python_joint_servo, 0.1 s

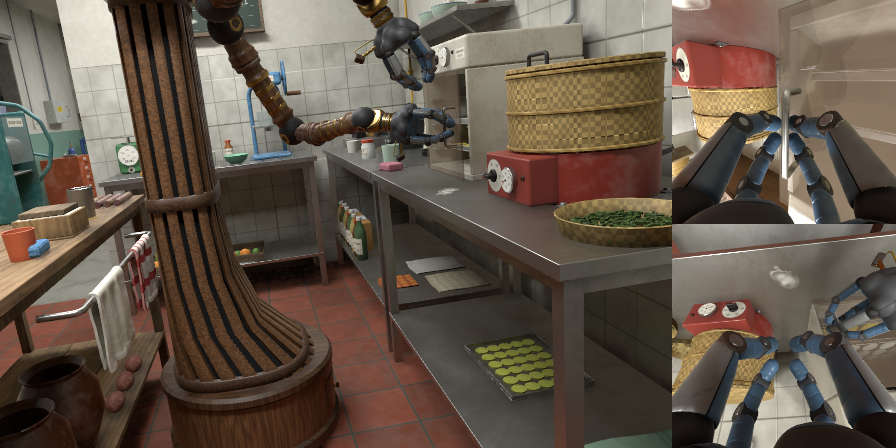R joints 76 93 -95 138 61 -71 28, 600 -317 917, 49 1 -87, 67 64 38, 30, tips 0 -25 179, 25 0 179, 0 25 179, -25 0 178. L joints 38 30 -95 103 -26 -33 11, 722 -170 769, 81 -56 -19, 29 65 -70, 18, tips 0 19 179, 18 0 179, 0 -18 179, -19 0 179. Torso joints 430. Camera 136 -1750 877, 13 97 -22, 98 -15 -11
right.servo_j([1.318, 1.626, -1.660, 2.411, 1.068, -1.244, 0.497])
right.gripper.move(0.030)
right.move_thumb(0.000, -0.025, 0.179)
right.move_index(0.025, 0.000, 0.179)
right.move_middle(0.000, 0.025, 0.179)
right.move_ring(-0.025, 0.000, 0.178)
left.servo_j([0.669, 0.518, -1.651, 1.790, -0.448, -0.581, 0.197])
left.gripper.move(0.018)
left.move_thumb(0.000, 0.019, 0.179)
left.move_index(0.018, 0.000, 0.179)
left.move_middle(0.000, -0.018, 0.179)
left.move_ring(-0.019, 0.000, 0.179)
torso.move(0.430)

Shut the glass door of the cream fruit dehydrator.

right.servo_j([1.319, 1.627, -1.659, 2.411, 1.070, -1.242, 0.496])
right.move_thumb(0.000, -0.024, 0.179)
right.move_index(0.024, -0.001, 0.179)
right.move_middle(0.000, 0.025, 0.178)
right.move_ring(-0.026, 0.000, 0.179)
left.servo_j([0.595, 0.498, -1.566, 1.742, -0.494, -0.592, 0.220])
left.move_middle(0.000, -0.019, 0.179)
left.move_ring(-0.018, 0.000, 0.179)
